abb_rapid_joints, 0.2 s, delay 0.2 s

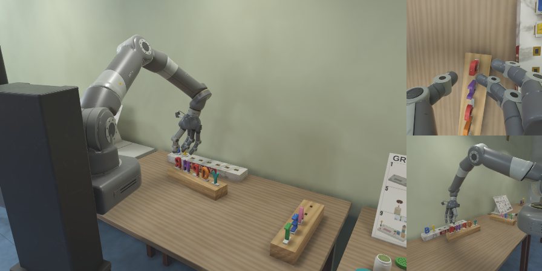R joints -16 58 -30 76 -110 -82 -165, 683 60 155, -14 30 -94, 93 -29 -23, 32, tips 0 -43 176, 30 39 178, 0 13 178, -30 38 178. Torso joints 853. Camera -528 -602 680, 86 39 -32, 41 -91 -2
MoveAbsJ [-16.2,57.7,-30.4,76.0,-110.2,-82.5,-165.2], vmax, fine, tool0;
g_MoveTo 32.3;
Set_thumb [0.0,-43.0,176.1];
Set_index [30.3,38.6,177.9];
Set_middle [0.0,12.7,178.3];
Set_ring [-30.3,38.4,177.9];
Set_torso [852.8];

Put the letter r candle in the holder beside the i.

MoveAbsJ [-15.7,60.2,-29.9,75.1,-109.8,-80.9,-166.2], vmax, fine, tool0;
Set_thumb [0.0,-43.5,175.8];
Set_index [30.3,39.3,178.3];
Set_middle [0.0,13.0,178.4];
Set_ring [-30.3,38.8,178.3];
